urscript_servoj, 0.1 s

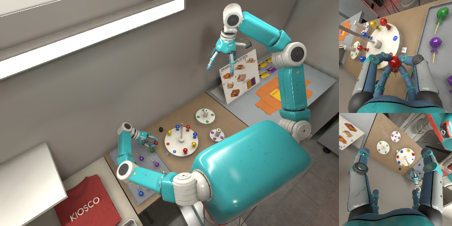R joints 138 42 -88 60 135 -115 -36, 402 -116 617, 0 0 -100, 0 100 0, 126, tips 0 -73 123, 72 0 123, 0 72 123, -72 0 123. L joints 47 45 -43 62 113 -98 -13, 448 257 111, -42 -66 -62, -86 52 3, 24, tips 0 18 123, 20 0 123, 0 -19 124, -17 0 123. Torso joints 502. Base. Camera -134 410 1163, 56 -26 -79, -45 -89 -3
servoj([2.4039, 0.7355, -1.5373, 1.0496, 2.3477, -2.0065, -0.6267]) # right
rq_move(0) # right
set_thumb([0.000, -0.073, 0.123]) # right
set_index([0.072, 0.000, 0.123]) # right
set_middle([0.000, 0.072, 0.123]) # right
set_ring([-0.072, 0.000, 0.123]) # right
servoj([0.8128, 0.7848, -0.7478, 1.0734, 1.9717, -1.7092, -0.2208]) # left
rq_move(207) # left
set_thumb([0.000, 0.018, 0.123]) # left
set_index([0.020, 0.000, 0.123]) # left
set_middle([0.000, -0.019, 0.124]) # left
set_ring([-0.017, 0.000, 0.123]) # left
set_torso([0.502])
set_base([0.000, 0.000, 0.0000])

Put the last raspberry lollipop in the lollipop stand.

servoj([0.7586, 0.7448, -0.7127, 1.0735, 2.0717, -1.6646, -0.0058]) # left
rq_move(237) # left
set_thumb([0.000, 0.005, 0.117]) # left
set_index([0.003, 0.000, 0.115]) # left
set_middle([0.001, 0.000, 0.114]) # left
set_ring([-0.002, 0.000, 0.115]) # left
